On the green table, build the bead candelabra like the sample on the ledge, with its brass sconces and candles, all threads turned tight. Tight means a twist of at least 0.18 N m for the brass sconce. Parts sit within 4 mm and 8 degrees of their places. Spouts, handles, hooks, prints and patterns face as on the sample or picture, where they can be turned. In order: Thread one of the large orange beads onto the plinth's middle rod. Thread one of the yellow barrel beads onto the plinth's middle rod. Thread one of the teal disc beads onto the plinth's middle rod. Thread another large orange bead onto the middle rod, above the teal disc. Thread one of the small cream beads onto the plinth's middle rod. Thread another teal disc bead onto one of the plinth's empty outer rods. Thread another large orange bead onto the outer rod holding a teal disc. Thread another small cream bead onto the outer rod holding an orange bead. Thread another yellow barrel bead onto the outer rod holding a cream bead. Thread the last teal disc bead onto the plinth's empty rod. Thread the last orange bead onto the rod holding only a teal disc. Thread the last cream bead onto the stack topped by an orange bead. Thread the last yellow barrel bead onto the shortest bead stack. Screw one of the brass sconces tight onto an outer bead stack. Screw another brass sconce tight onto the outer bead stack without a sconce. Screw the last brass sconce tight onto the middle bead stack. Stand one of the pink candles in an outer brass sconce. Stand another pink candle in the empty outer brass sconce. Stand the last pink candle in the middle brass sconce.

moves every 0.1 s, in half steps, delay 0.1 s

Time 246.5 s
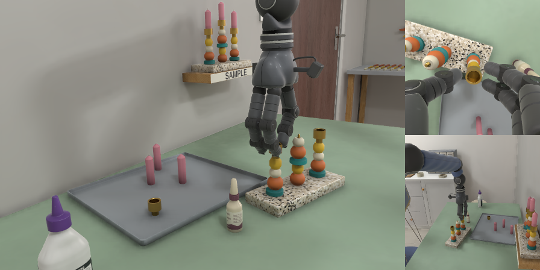C515 R536550415500600500436500423030t500474676i515526678m485526678e619431476

Rt500504500i500496500m500496500
Rt500504500i500496500m500496500
Rt500504500i500496500m500496500
Rt500504500i500496500m500496500
Rt500499500i500496500m500496500
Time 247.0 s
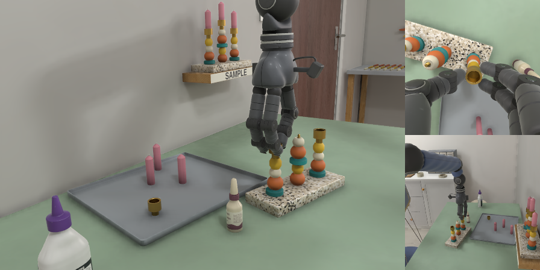C515 R536550415500600500436500423019t500479676i515520678m485520678e619431476

Ri500496500m500495500
Rt500508497i500495498m500495498
Rt500520492i500488495m500488495
Rt500530486i500480491m500480491
R500502498500502500500t500530486i500479491m500479491
R500508498502504500500m500479491
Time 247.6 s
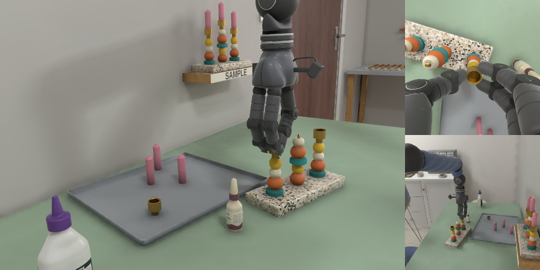C515 R536551415500600500436500423013t500482676i515517677m485517677e619431476

R501512498502514500500i500478491
R501514496500526500500
R501516498500550500500e500516506
R503516497502578500500e498518507
R503514495502576500500e497516505
